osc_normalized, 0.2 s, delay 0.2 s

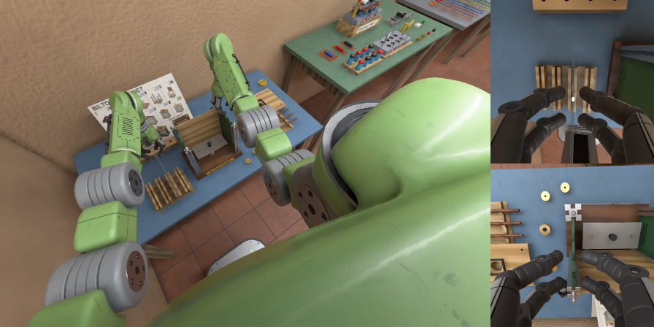R 643 -308 1041, 0 0 -100, -2 100 0, 19, tips 18 -18 147, 18 18 146, -18 17 147, -18 -17 147. L 650 44 980, -1 9 -100, 2 -100 -9, 15, tips 18 15 147, 18 -16 147, -18 -15 146, -18 15 146. Base. Camera 90 -38 1663, 39 -26 -88, -56 -83 0

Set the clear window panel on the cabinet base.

[-0.001, 0.002, 0.001, 0.000, 0.000, 0.000, 0.69, 0.000, 0.000, 0.000, 0.000, 0.000, 0.000, 0.000, 0.000, 0.000, 0.000, 0.000, 0.000, 0.004, 0.000, -0.029, 0.000, 0.000, 0.000, 0.98, 0.000, -0.016, 0.000, 0.000, 0.013, 0.001, 0.000, 0.009, 0.000, 0.000, -0.010, 0.001, 0.000, 0.000, 0.000]
